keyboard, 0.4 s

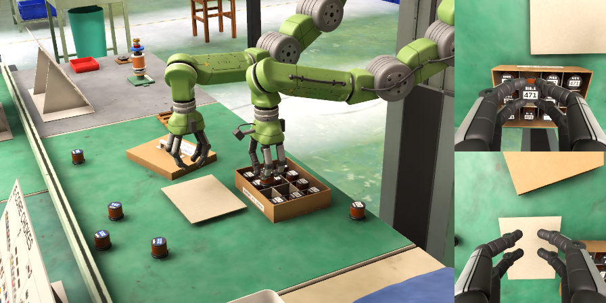R -134 689 1405, 1 100 0, 89 0 46, 23, tips 18 -20 147, 18 20 146, -18 20 146, -18 -20 146. L 71 680 1308, 0 100 0, -42 0 91, 12, tips 19 14 145, 18 -13 145, -18 -13 145, -18 14 145. Base. Camera 779, -2 43 90, 100 5 0

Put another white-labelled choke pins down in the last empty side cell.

L> f6 s1 x11
